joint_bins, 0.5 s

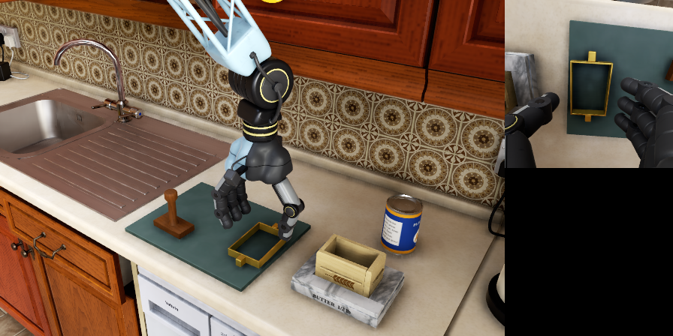R joints -2 45 1 99 -1 36 -114, 750 33 906, 0 0 -100, -46 89 0, 86, tips 0 -56 176, 30 53 178, 0 53 178, -30 53 179. Torso joints 564. Camera 379 -628 1428, 42 78 -48, 88 -47 0

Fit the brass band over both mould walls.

128 132 128 128 127 125 129 145 128 128 128 128 128 128 128 128 128 128 128 128 128
